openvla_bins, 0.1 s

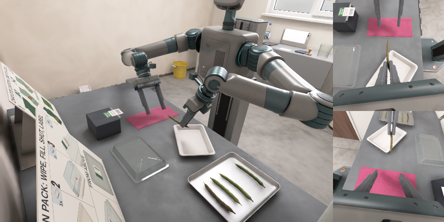R -53 -7 1017, 32 95 0, -81 27 -53, 80. L 75 51 877, -36 61 71, 67 -35 65, 9. Base. Camera 567, 4 -86 -51

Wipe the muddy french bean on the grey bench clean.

128 128 128 128 128 128 159 117 123 140 128 127 127 16 128 128 128
